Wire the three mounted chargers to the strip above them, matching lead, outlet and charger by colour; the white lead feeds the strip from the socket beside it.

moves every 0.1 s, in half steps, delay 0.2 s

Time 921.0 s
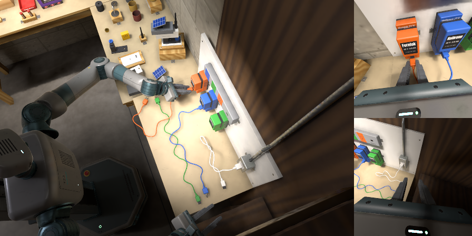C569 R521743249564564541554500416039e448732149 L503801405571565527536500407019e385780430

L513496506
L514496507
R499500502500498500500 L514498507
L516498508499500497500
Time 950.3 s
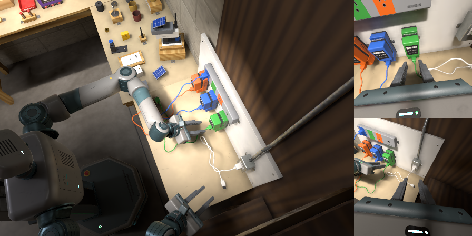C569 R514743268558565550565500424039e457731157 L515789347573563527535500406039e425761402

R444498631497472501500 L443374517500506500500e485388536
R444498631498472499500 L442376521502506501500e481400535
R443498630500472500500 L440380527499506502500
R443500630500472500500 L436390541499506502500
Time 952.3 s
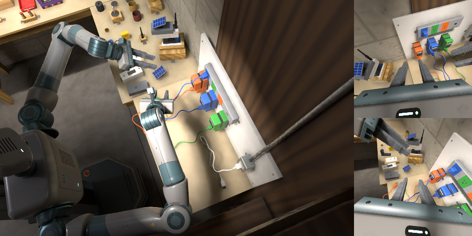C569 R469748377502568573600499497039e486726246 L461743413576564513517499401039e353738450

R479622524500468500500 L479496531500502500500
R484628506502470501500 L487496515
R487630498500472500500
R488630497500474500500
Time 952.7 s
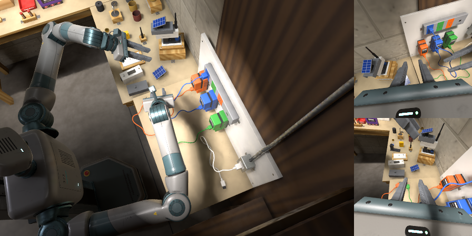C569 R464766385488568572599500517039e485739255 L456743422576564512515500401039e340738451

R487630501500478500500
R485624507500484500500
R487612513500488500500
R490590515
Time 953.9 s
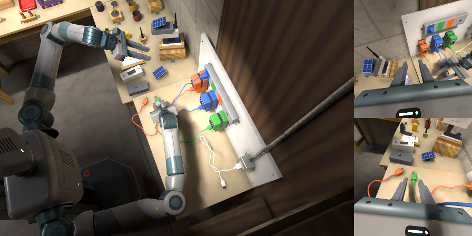C569 R460808389474568568594500535039e480769258 L455743422576564512515500401039e338738451

hold
R501498496
R502498494 L499498494
hold
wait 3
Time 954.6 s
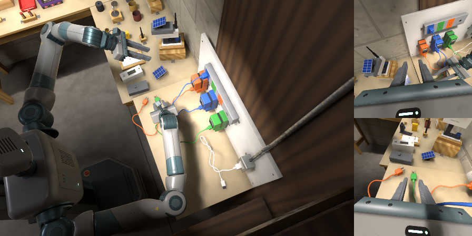C569 R460808389474568568594500535039e480769258 L455743422576564512515500401039e338738451

R495504507500494500500
R493512517500488500500
R489524531500484500500
R487534537500484500500
R484538538
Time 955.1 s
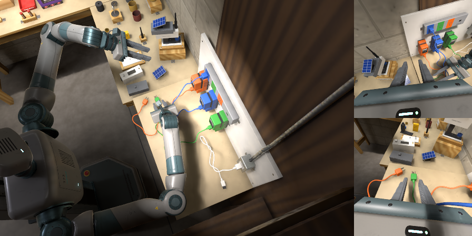C569 R460809390472568567592500539039e478770261 L455743422576564512515500401039e338738451

R484534530
R488524521501498498500 L499496494
R492514512
hold
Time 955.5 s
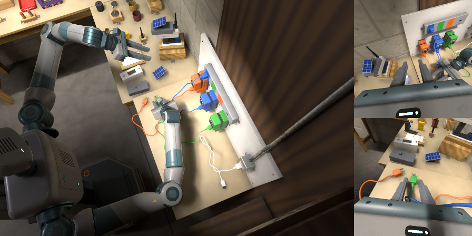C569 R458815396467568565590500544039e475772267 L455743422576564512515500401039e339738451

R497502501
hold
hold
hold
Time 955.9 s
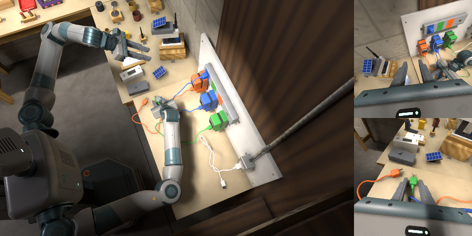C569 R457817398467568565589500545039e474773269 L456743422576564512515500401039e339738451

R498498496502500501461
hold
hold
hold
hold
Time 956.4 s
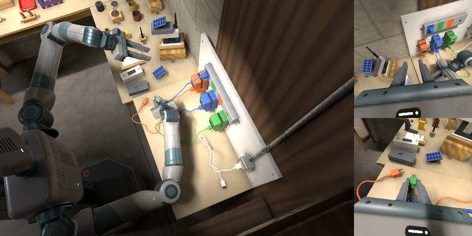C569 R457817398467568566589500545024e474774268 L455743422576564512515500401039e339738451

R498498499
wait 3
R500484493500506500500
R501470488500512500500e515476486
R504450483500522500500
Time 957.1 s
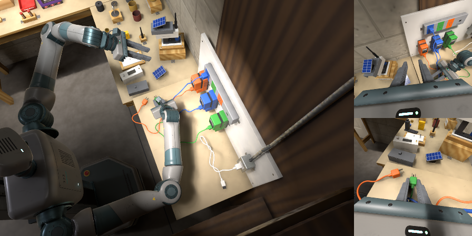C569 R457817398468568566590500544024e474774268 L455743422576564512515500401039e339738451

R506436480500528500500
R510418478500534500500
R513404477500540500500
R517394482502544501500
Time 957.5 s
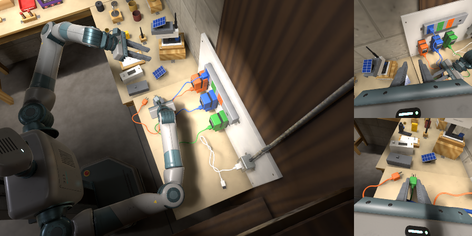C569 R458807395478568570595500530024e479766263 L455743422576564512515500401039e339738451

R521388490503546499500
R526386501503546499500
R529382508501546498500
R531382511500548500500
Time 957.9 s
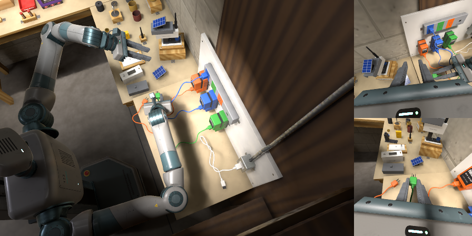C569 R461792393494568573600500508024e481758261 L455743422576564512515500401039e339738451

R532382510500548500500
R532382510500548500500
R533384508501548498500
R534388504501548498500
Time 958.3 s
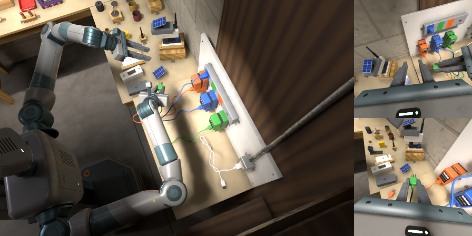C569 R466772396514568572598500480024e481746266 L455743422576564512515500401039e339738451

R537398496501548498500
R539410485501548498500
R544424474501548498500
R551444457501548498500
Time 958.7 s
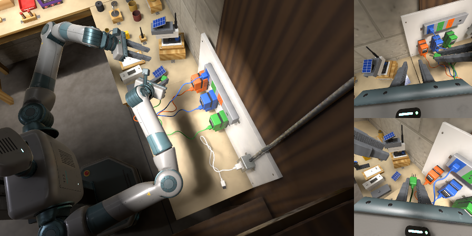C569 R474753396536568564587500451024e477729276 L455743422576564512515500401039e339738451

R557464442501548498500
R564484427501548498500
R569500421501548498500
R572514423500548500500
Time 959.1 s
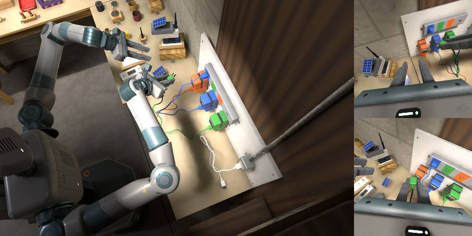C569 R482746390551567554573500431024e476723277 L455743422576564512515500401039e339738451

R577524429500548500500
R587532448500546500500
R597536467500542500500
R596528491501530498500
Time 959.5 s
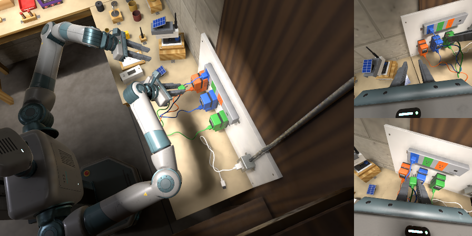C569 R494748377564567538551500414024e477723274 L456743422576564512515500401039e339738451

R590518506501516498500
R575508515
R559502516
R537498513
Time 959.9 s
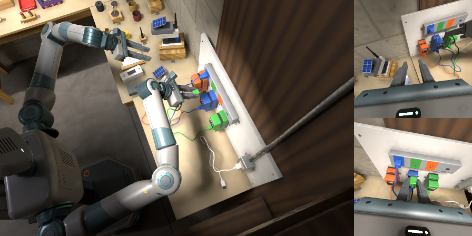C569 R511753376570567526535500407024e477725276 L456743422576564512515500401039e339738451

R520496506
R508496503
hold
R499498497
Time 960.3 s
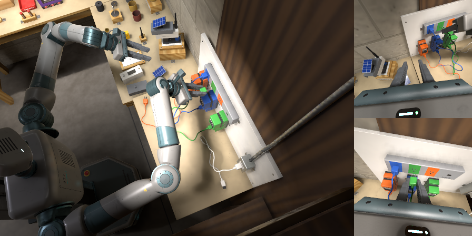C569 R517754378570567527536500407024e476726277 L455743422576564512515500401039e339738451

hold
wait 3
R499498497
R503498499500502500500
R509498501
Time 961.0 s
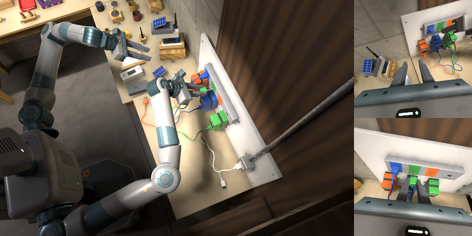C569 R518754379570566527536500407024e476726277 L455743422576564512515500401039e339738451

R511496502
R511496502
R512496501
R512498501
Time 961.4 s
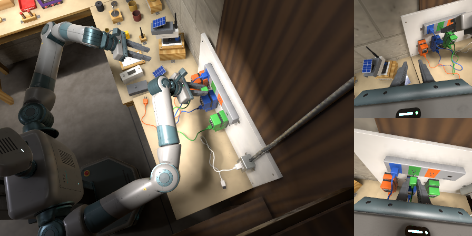C569 R519754379570567526535500406024e476726278 L455743422576564512515500401039e339738451

R512498501
R511498502
R511496502
R509496501
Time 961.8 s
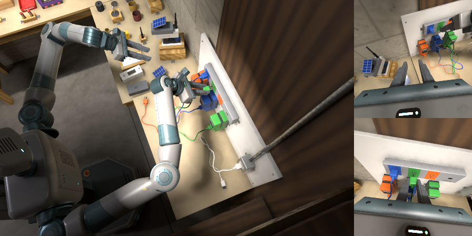C569 R521754380570567526535500406024e476726279 L455743422576564512515500401039e339738451

R511496502
R513498502
R513498502
R513498502
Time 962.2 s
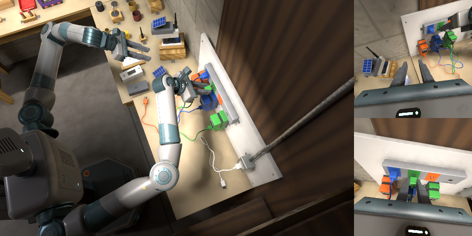C569 R523754381570567526535500406024e475726280 L455743422576564512515500401039e339738451

R517498504
R517498504
R518498505
R521498505
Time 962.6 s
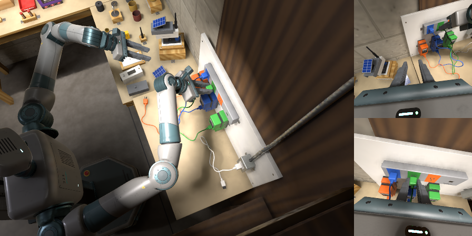C569 R524754381569567526535500406024e475726280 L455743422576564512515500401039e339738451

R523498506
R525498505
hold
hold
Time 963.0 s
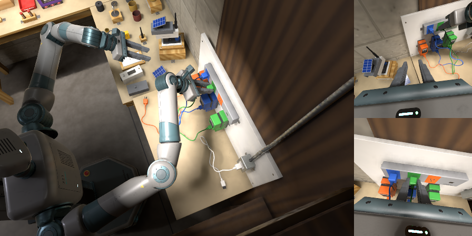C569 R526754382569568525535500406024e474726282 L455742422576564512515500401039e339738451

hold
hold
R504498498502498497500
R495498494501498498500
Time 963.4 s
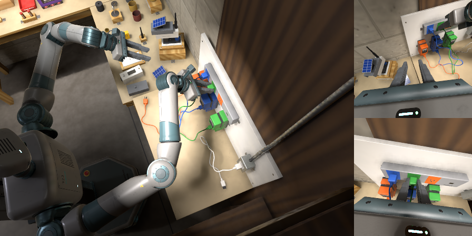C569 R526754382569568525535500406024e474726282 L455742422576564512515500401039e339738451

R492498494
hold
hold
hold
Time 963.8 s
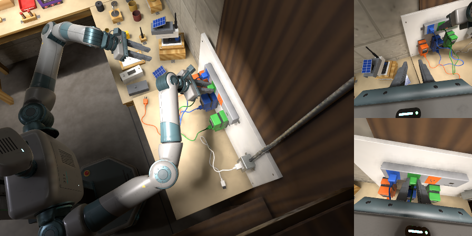C569 R526754382569568526535500406024e474725281 L456743422576564512515500401039e339738451

hold
hold
R496498495500500500515
R498498496
R498496496
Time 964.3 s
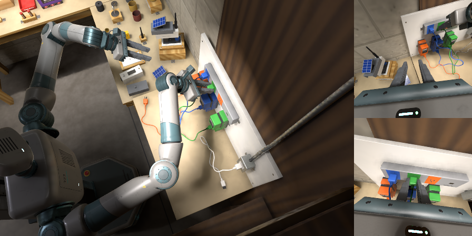C569 R526754382569567526535500407024e475726281 L456743422576564512515500401039e339738451

R496496495
R487492494
R478484490
R462470484
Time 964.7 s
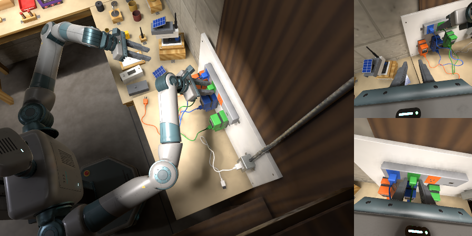C569 R525754382569567526535500407039e475725280 L455743422576564512515500401039e339738451

R446458483500498500500
R421456492499490502500
R401462507499478502500
R384474525499468502500
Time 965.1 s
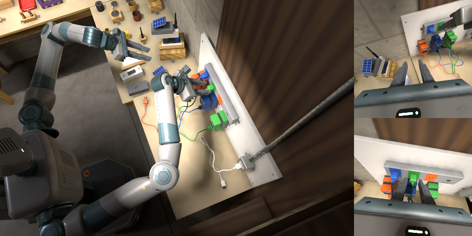C569 R520750380569567526536500407039e475723279 L456743422576564512515500401039e339738451

R378484537499460502500
R375494545499456502500
R375502545499452502500
R378512540499452502500
